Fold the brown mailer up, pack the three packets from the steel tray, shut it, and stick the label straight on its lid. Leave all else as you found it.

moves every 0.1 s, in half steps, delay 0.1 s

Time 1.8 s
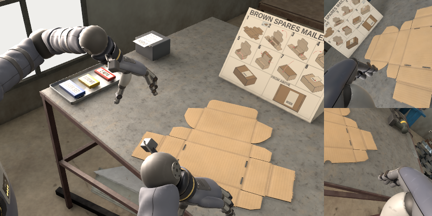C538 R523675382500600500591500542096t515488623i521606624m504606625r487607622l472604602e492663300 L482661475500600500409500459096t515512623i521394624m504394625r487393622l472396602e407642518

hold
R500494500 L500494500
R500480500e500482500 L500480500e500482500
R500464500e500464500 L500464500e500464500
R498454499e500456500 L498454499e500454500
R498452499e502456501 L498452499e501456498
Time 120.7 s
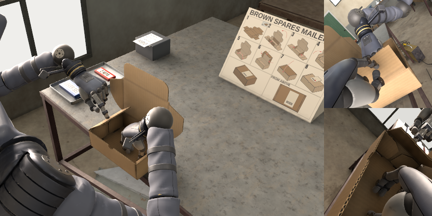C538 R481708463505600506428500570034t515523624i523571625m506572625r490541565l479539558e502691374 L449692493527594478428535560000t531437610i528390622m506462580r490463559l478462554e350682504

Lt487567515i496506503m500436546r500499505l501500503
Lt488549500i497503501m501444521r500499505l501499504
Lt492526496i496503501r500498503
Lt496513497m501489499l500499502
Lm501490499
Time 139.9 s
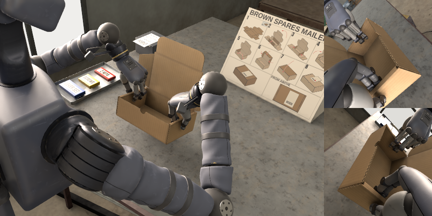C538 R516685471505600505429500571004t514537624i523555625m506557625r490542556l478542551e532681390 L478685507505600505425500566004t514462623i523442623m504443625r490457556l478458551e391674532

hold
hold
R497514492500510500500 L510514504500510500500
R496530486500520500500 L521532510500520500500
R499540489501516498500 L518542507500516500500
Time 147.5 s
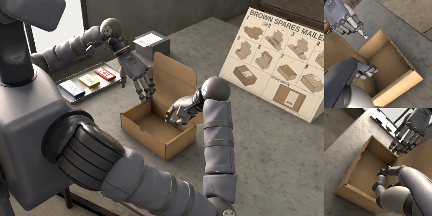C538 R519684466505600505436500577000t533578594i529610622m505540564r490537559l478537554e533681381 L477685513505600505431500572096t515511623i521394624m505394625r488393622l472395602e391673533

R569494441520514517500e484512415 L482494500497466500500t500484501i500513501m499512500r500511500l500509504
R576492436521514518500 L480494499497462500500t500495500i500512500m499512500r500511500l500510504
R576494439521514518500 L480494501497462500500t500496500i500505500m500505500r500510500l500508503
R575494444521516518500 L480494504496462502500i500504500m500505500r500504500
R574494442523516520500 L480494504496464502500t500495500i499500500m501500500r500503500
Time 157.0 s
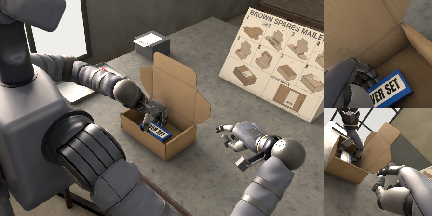C538 R551681441483591539462458582000t533578595i529610622m505540564r490537559l478538555e524684353 L496708490500600500429500429045t515484624i521425626m504425626r488425622l472428610e419671527

hold
hold
L499500502t499481496i499511498r501503500
Lt499492499i500504499m500503499r500501500
Lt500501500i500499500m500499500r500499500l500499500
Lt500501500i500498500m500498500r500498500l500498500
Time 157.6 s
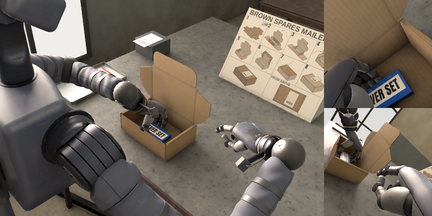C538 R551681441483591539462457582000t533578595i529610622m505540564r490537559l478538555e524684353 L496708490500600500429500429048t515487625i521423626m504423625r488424622l472428610e419672527

L498500499t500502500i500497500m500497500r500497500l500496500
Lt500503500i500496500m500496500r500496500l500495500
Lt500508500i500491500m500491500r500491500l500485500
Lt500505500
Li500495500m500495500
L500500500l501499499
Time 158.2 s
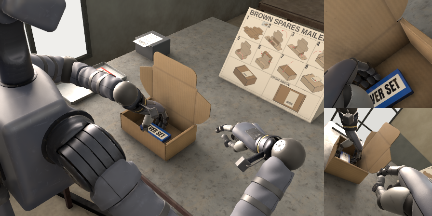C538 R551681441483591539462457582000t533578595i529610622m505540564r490537559l478538555e524684353 L496708490500600500429500429063t515493625i521414626m504414625r488414622l472411609e419672527

Ll501499500
Ll501500500
L500498500
L500476500l500501500
L500448500l500499500
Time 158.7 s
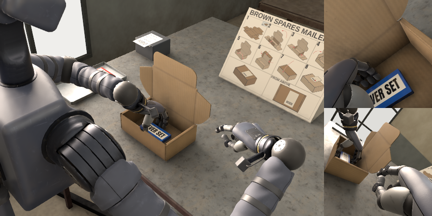C538 R551681441483591539462458582000t533578595i529610622m505540564r490537559l478538555e524684353 L496706490500600500429500429064t515493624i521414626m504414625r488414622l473412610e420671527

L495432503l499500500e515466510
L488430508
L476438522l500501500
L460448534
L444462549
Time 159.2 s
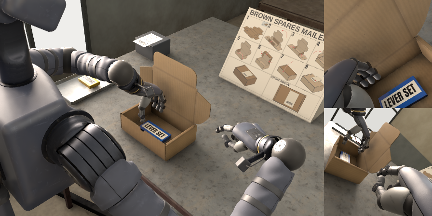C538 R551681441483590539462457582000t533578595i529610622m505540564r490537559l478538555e524684353 L491689495500600500429500429064t515493624i521414626m504414625r488414622l472412609e418663532

L432476560
L426488568e393478535
L424494572
L425498578
L426500579
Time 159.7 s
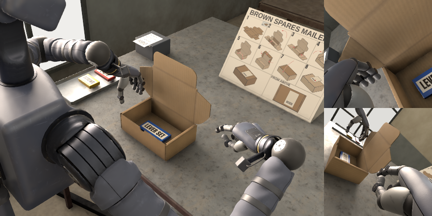C538 R551681441483590539462457582000t533578595i529610622m505540564r490537559l478538555e524684353 L471685513500600500429500429064t515493624i521414626m504414625r488414622l472412609e388658540

L431500580
L432500581
L432502584
L432502584
L432502584
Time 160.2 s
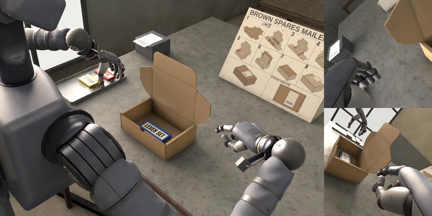C538 R551681441483590539462457582000t533578595i529610622m505540564r490537559l478538555e524684353 L453686536500600500429500430064t515493624i521414626m504414625r488414622l472412609e356647536

L434500583
L434500583
L432500584500502500500
L431502583
L433502580
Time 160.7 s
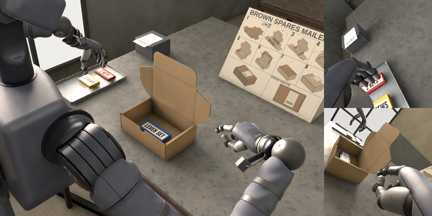C538 R551681441483590539462457582000t533578595i529610622m505540564r490537559l478538555e524684353 L434686559500600499428500430064t515493624i521414626m504414625r488414622l472412609e337634526

L456502554
L482500521
hold
L501500498
hold
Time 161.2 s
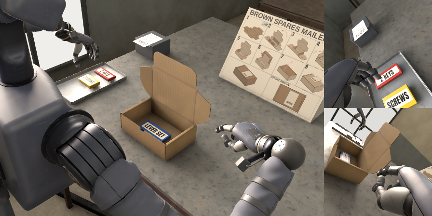C538 R551681441483591539462457582000t533578595i529610622m505540564r490537559l478538555e524684353 L428686566500600500428500430064t515493624i521414626m504414625r488414622l472412609e334631524

hold
L501536498
L501572498
L500580500
L500566500
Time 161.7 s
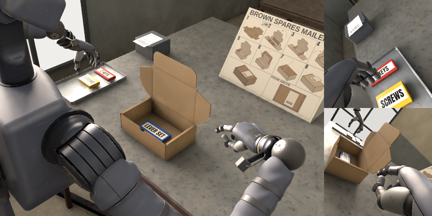C538 R551681441483591539462458582000t533578595i529610622m505540564r490537559l478538555e524684353 L428698566500600499428500430064t515493624i521414626m504414625r488414622l472412609e336633525

L498554499
L498544499
L500526500
hold
hold
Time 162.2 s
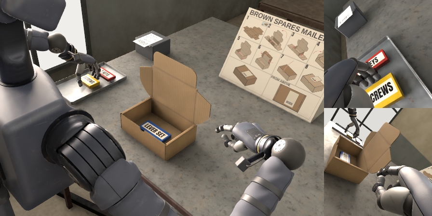C538 R551681441483591539462458582000t533578595i529610622m505540564r490537559l478538555e524684353 L428707566500600499428500430064t515493624i521414626m504414625r488414622l472412609e337636526

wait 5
Lt500495500i500504500m500505500r500505500l500505500
hold
Li500504500m500505500l500504500
Lt500496500i500505500m500505500r500505500l500504500
Lt500496500i500505500m500505500r500505500l500505500
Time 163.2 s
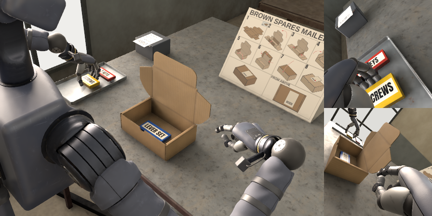C538 R551681441483591539462458582000t533578595i529610622m505540564r490537559l478538555e524684353 L428707566500600500428500430053t515488624i521419626m504420626r488419622l472418609e337636526

Lt500496500i500505500m500505500r500505500
Lt500496500i500505500m500506500r500505500l500504500
Lt500501500i500505500m500500499r500506500l500504500
Lt500496499i500502499m500501499l500505500
Lt500486498i500505499m500503499r500502499
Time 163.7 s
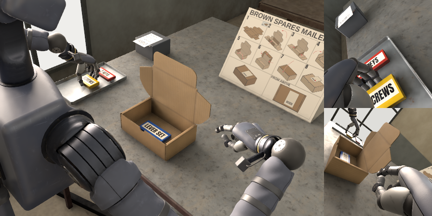C538 R551681441483591539462458582000t533578595i529610622m505540564r490537559l478538555e524684353 L428707566500600500428500430048t516488625i521425626m504424625r488426622l472425609e337636526

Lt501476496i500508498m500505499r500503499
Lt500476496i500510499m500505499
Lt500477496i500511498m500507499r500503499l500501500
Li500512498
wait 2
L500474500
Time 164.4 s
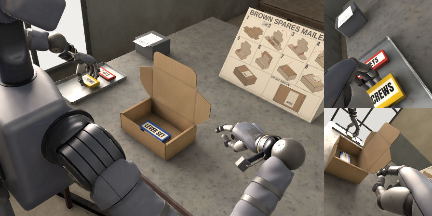C538 R551681441483591539462458582000t533578595i529610622m505540564r490537559l478538555e524684353 L428707566500600500428500430045t516484624i521424625m504425625r487425622l472428609e337636526

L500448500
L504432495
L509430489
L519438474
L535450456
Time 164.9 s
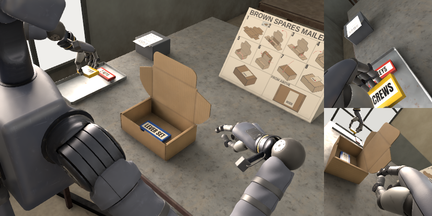C538 R551681441483591539462458582000t533578595i529610622m505540564r490537559l478538555e524684353 L430691563500600500428500430044t515484624i521424625m504425626r488428621l472428609e336633525

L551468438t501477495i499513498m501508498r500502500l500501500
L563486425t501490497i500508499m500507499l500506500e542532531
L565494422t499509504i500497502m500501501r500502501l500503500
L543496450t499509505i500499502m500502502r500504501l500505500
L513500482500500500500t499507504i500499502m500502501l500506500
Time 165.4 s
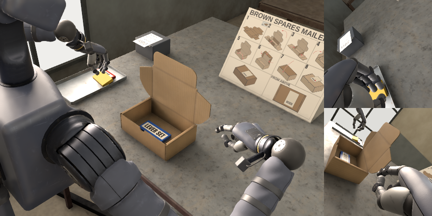C538 R551681441483591539462458582000t533578595i529610622m505540564r490537559l478538555e524684353 L445686546500600500428500430018t515468623i521435625m504434625r488431622l472432609e346640531

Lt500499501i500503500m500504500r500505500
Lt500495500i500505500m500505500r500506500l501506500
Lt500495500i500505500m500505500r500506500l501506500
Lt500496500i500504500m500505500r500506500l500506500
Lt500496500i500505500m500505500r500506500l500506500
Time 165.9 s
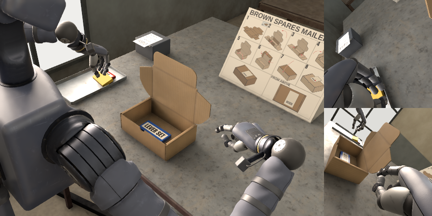C538 R551681441483591539462458582000t533578595i529610622m505540564r490537559l478538555e524684353 L445687546500600500428500430008t515464624i521442625m504441625r488440622l473442609e346640531

Lt500496500i500505500m500505500r500506500l500505500
Lt500496500i500505500m500505500r500506500
L499500504t500506500i500494500m500494500r500494500l500492500
L496498523500498500500t500516500i500486500m500484500r500486500l500483500
L495498543500496500500t500524500i500481500m500481500r500481500l500478500
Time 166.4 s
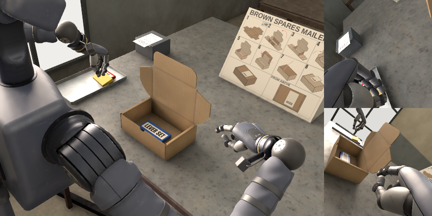C538 R551681441483591539462457582000t533578595i529610622m505540564r490537559l478538555e524684353 L444686548500600500429500430012t515467625i521440626m504439625r487439622l472439610e345640531

L494498550500494500500t500527500i500478500m500474500r500474500l500476500
L494498550500494500500t500520500i500479500r500480500l500482500
L494496550500496500500m500487500l501489500
L492496549500496500500r500495499
L492498549502494501500l500497499
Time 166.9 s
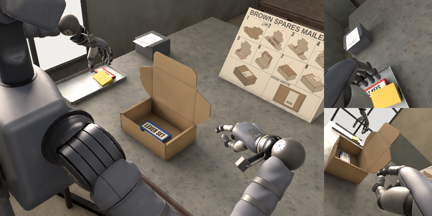C538 R551681441483591539462457582000t533578595i529610622m505540564r490537559l478538555e524684353 L442686562500600499432499427066t515494625i521413626m504413626r487413622l473412610e346640531

L493498544i500499500l500497499
L496498526501498498500
hold
L499500502
hold
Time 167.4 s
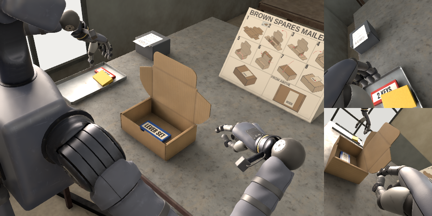C538 R551681441483591539462457582000t533578595i529610622m505540564r490537559l478538555e524684353 L442685568500600500434500425067t515495625i521412626m504412626r487412621l473411609e346640532

hold
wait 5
L500500497
hold
hold
L499504502500502500500m500501500r500501500l500499500
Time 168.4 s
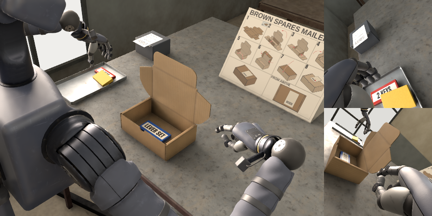C538 R551681441483591539462458582000t533578595i529610622m505540564r490537559l478538555e524684353 L442686567500600500434500425067t515495625i521412626m504412626r487412621l473411609e346640532

L497526497511510494500t500499500r500502500l500501500
L495548493519520487500t500491500i500504500m500503500
L494554492520522486500t500499500i500501500m500501500
L495552493516518487500t500491500i500505500m500503500
L500546497511512491500t500502500i500499500m500500499
